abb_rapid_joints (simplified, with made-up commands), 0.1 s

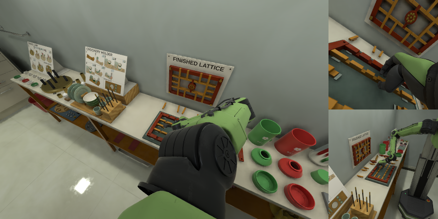R joints -49 59 105 -74 132, 181 -561 40, 3 -18 -98, -1 -98 18, 19, tips 15 29 123, 23 64 125, 7 64 125, -10 37 63. Torso joints 783. Base. Head -65 48. Camera 83 -72 756, 28 -61 -74, -91 -42 0
MoveAbsJ [-48.9,59.5,105.1,-73.6,132.0], v10, fine, tool0;
g_MoveTo 19.5;
Set_thumb [15.1,29.4,123.1];
Set_index [23.4,63.9,125.0];
Set_middle [7.2,63.8,125.1];
Set_ring [-9.5,37.1,62.8];
Set_torso [782.6];
Set_base [0.0,0.0,0.0];
Set_head [-65.0,48.0];

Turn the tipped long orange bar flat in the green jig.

MoveAbsJ [-58.8,71.0,113.7,-80.9,145.9], v500, fine, tool0;
g_MoveTo 21.2;
Set_thumb [15.2,28.8,123.2];
Set_index [23.4,64.9,125.0];
Set_middle [6.7,65.3,125.1];
Set_ring [-9.5,38.6,64.4];
Set_base [0.2,0.0,0.0];
Set_head [-64.8,48.0];
